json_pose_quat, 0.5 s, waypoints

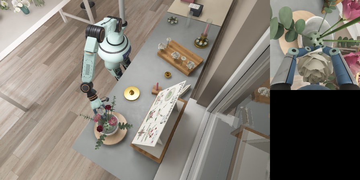R 293 -664 125, 62 -35 -70, -12 -92 36, 2, tips 0 -9 143, 8 3 143, -8 4 143. Base. Camera 760 -884 1236, -30 40 -87, 87 49 -7
{"arm": {"position": [0.293, -0.664, 0.125], "rotation": [0.194, 0.922, 0.007, 0.335], "gripper": 0.002, "thumb": [0.000, -0.009, 0.143], "index": [0.008, 0.003, 0.143], "middle": [-0.008, 0.004, 0.143]}, "base": [0.000, 0.000, 0.000]}

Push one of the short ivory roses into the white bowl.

{"arm": {"position": [0.294, -0.665, 0.128], "rotation": [0.198, 0.918, 0.007, 0.343], "gripper": 0.008, "thumb": [0.000, -0.012, 0.143], "index": [0.010, 0.005, 0.143], "middle": [-0.011, 0.006, 0.143]}}
